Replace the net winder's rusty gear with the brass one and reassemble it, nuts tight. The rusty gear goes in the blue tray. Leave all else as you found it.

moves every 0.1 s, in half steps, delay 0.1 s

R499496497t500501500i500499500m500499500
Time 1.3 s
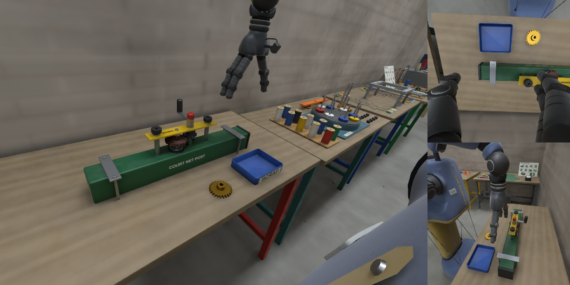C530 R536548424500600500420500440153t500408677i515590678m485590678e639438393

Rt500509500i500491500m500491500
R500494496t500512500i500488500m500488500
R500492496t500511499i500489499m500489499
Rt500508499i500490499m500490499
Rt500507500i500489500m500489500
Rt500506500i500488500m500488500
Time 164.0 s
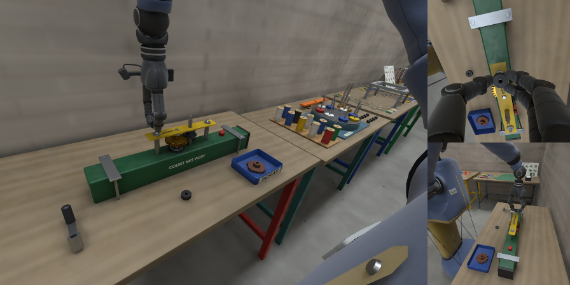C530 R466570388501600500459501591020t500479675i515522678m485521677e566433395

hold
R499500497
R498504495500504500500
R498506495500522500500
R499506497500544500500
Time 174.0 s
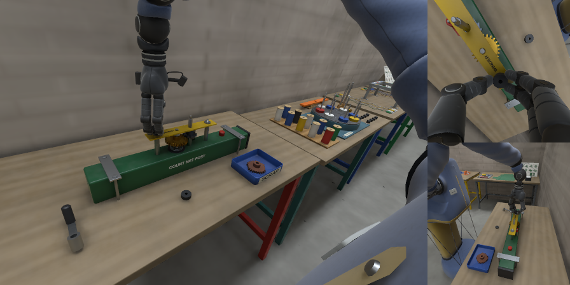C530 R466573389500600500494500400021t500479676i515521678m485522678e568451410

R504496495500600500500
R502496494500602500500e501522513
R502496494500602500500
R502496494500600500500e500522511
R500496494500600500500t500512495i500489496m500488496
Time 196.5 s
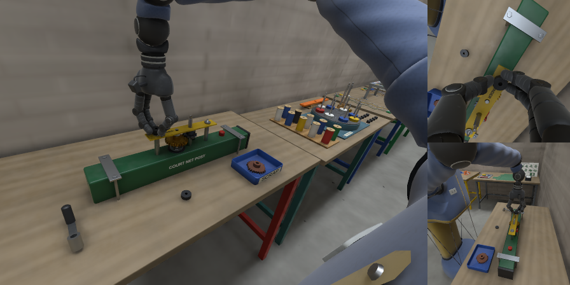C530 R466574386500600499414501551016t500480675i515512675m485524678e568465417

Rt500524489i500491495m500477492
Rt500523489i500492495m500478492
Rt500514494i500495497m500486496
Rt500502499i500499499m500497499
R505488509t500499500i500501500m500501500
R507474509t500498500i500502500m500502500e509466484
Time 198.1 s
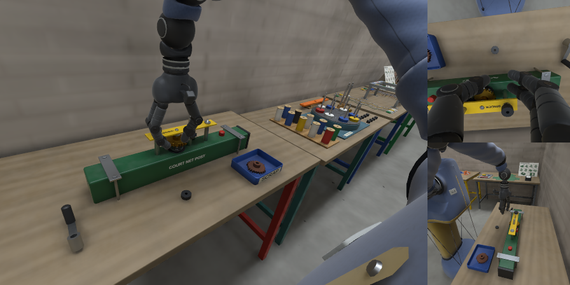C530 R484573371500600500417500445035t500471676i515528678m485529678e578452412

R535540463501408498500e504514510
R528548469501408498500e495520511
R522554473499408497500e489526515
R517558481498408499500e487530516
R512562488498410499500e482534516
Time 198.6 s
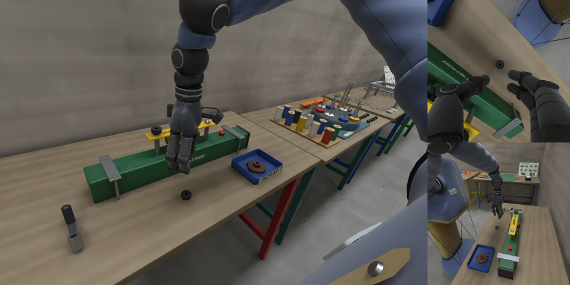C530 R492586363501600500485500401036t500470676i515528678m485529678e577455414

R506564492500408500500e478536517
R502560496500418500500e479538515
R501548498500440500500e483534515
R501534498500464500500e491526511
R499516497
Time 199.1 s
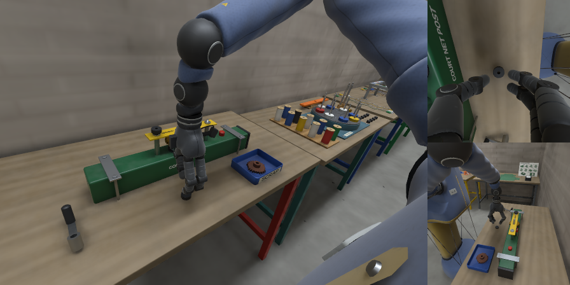C530 R493601362501600500552499414036t500470676i515528678m485529678e571463417

hold
hold
hold
R501512498
R501526498
R500536500
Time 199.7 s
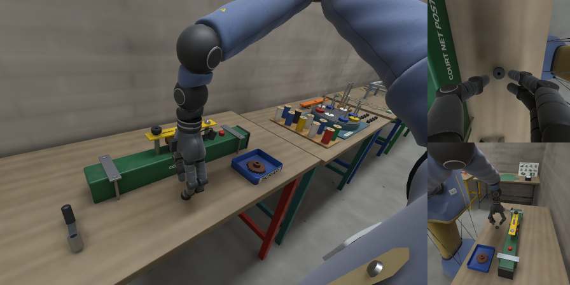C530 R493604362501600500554500416036t500470676i515528678m485529678e569465418

R498536499t500504500i500496500m500495500
R501532498i500495500m500494500
R501522498t500504500i500495500m500494500
R501510498t500504500i500495500m500495500
R499502497t500501500i500499500m500498500
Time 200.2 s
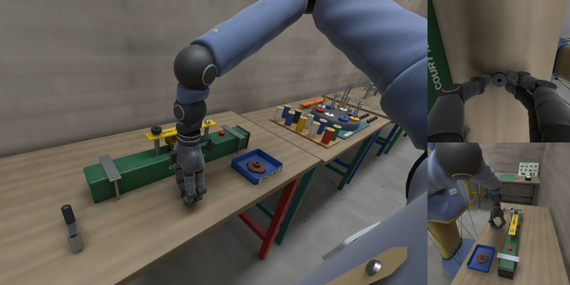C530 R493612362501600500554499416028t500474676i515524678m485524678e566472420

Rt500507498i500495498m500494498
Rt500513495i500490496m500490496
Rt500517493i500487495m500487495
Rt500515494i500488496
R499486497500492500500e508488497
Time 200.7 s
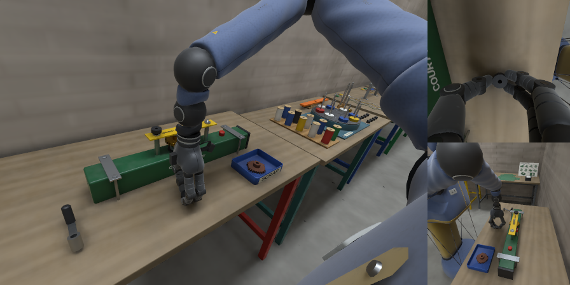C530 R493613362501600500554500416021t500477675i515521677m485521677e566473421

R499468497500478500500m500487496
R500446496500456500500
R502428496500432500500e531450483
R501410498500416500500e539436475
R498396499500412500500e545430469
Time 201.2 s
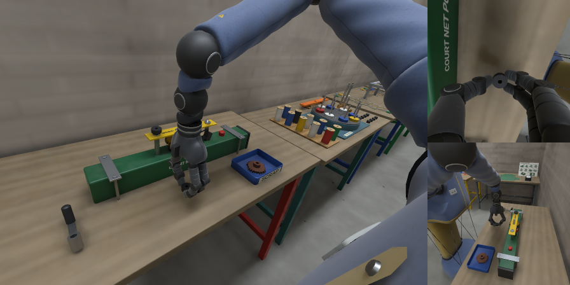C530 R493603362501600500577500436021t500478675i515521677m485521678e570464418

R500392506500412500500e557432468
R504394521501414498500e564440471
R508406538501416498500e570456477
R511426557501420498500e571472486
R516446572498424499500e567484491
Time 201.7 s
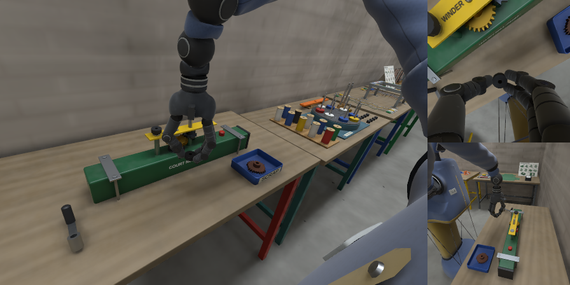C530 R494577367500600500600500510021t500478675i515521677m485520678e585447409

R516462581499426497500e561490495
R515472582501428498500e551498498
R517478583502428501500e546502498
R517478583502428501500e543498496
R519480584503428499500e536498496
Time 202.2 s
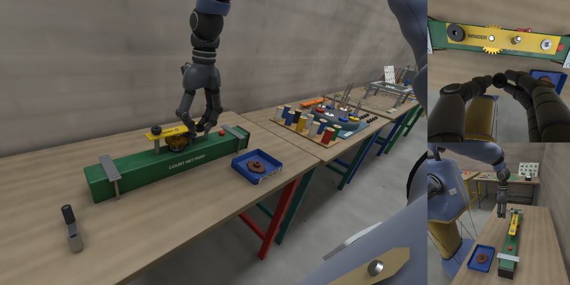C530 R498567388500600499572500570021t500478675i515521677m485520678e600444408

R517480583503428499500e528498495
R515480582503426499500e526496496
R514490575502424501500e519498497
R513506562502422501500e509500499
R509520545503432499500e491480485
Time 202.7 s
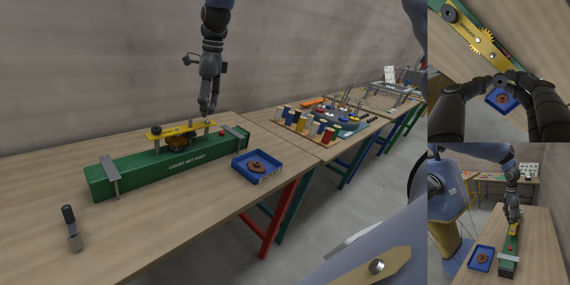C530 R503563411500600499513501599021t500478675i515521677m485520678e608443406

R505528524503460499500e478464475
R500524504503484499500e477468477
R502512496e489486489
hold
R501498498
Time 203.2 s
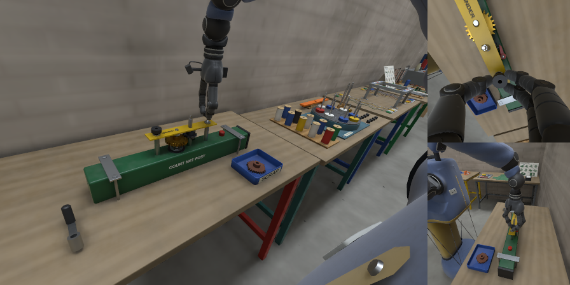C530 R504570417501600500480500598021t500478675i515521677m485520678e604437402

hold
hold
hold
R498496495
hold
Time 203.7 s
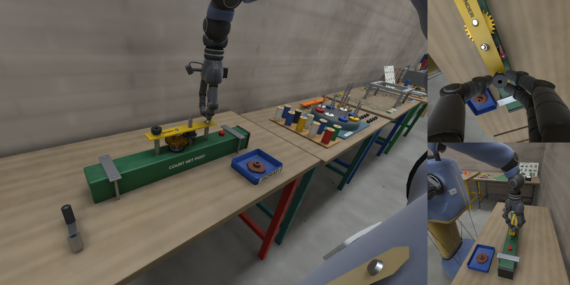C530 R504570417501600500480500598021t500478675i515521677m485520678e604437401

hold
hold
R500500496
R502504496500504500500
R501508498500522500500e512538529
R499508497500544500500e522568551
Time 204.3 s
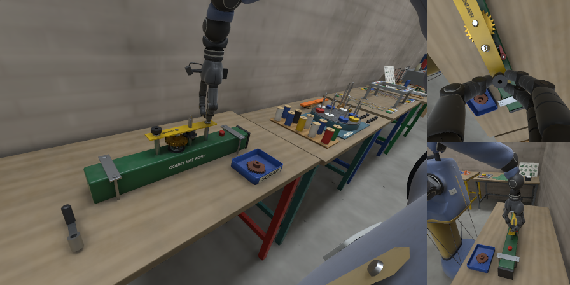C530 R504570417501600500483500598021t500478675i515521677m485520678e604437402

R498510499499564502500e521574552
R498508499500578500500
R497504497500588500500
R495500496502592501500
R496498498502566501500
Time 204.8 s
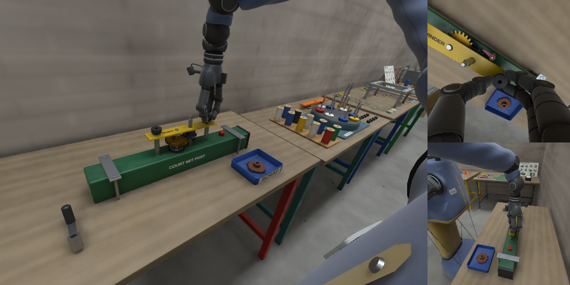C530 R504573417501600500547500588020t500477675i515520677m485521678e607450411

R497498497500528500500
hold
hold
R499498497500538500500e503506503
R498498499500578500500
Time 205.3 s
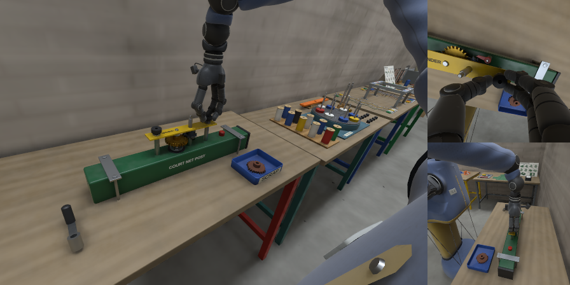C530 R504573417501600500566499575020t500477675i515520677m485521678e608452412

R498498499499598502500e507518509
R498498499499598502500
R500498500500598500500
R500498500500598500500e504520510
R500498500502600501500
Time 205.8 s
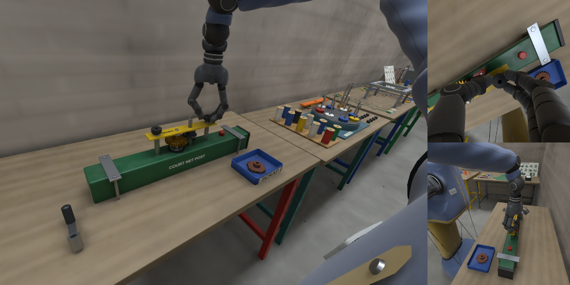C530 R504573418501600500600499497020t500477675i515520677m485520678e609456414

R501498498502600501500
R503498499500598500500e507518509
R503498499500598500500
R503498497502598501500
R503498497502598501500e508518508
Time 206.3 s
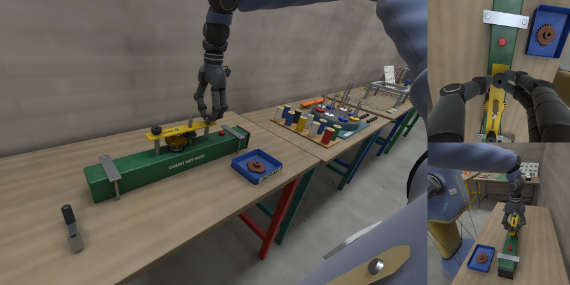C530 R505573418501600500560500420020t500477675i515520677m485520678e610460416

R503498497500600500500
R502498496500600500500e503516508
R502498496500598500500
R502498494500598500500e506514507
R502498494500598500500
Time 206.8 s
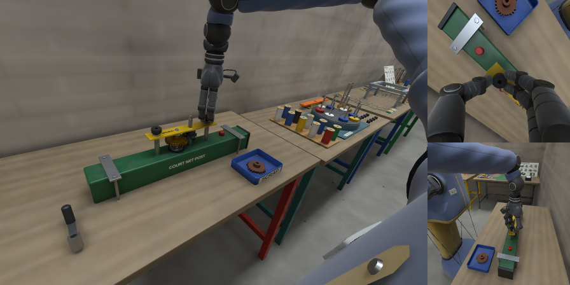C530 R505573418501600500474500403020t500477675i515520677m485520678e611464418

R502496494502598501500
R502498494500598500500t500515495i500491497m500487495e504514506
R500498494500598500500
R500498494500598500500e497492497
R500498494500596500500e497484492
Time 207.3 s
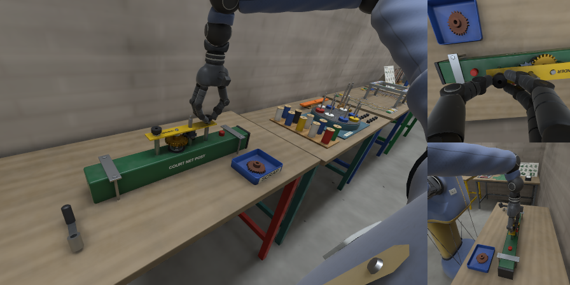C530 R505573418500600500409500460020t500477676i515520677m485520677e612467419

R499498493500596500500e497492497
R499498493500596500500
R499498493500598500500e500514506
R499498493500598500500
R496498494500598500500e500514506
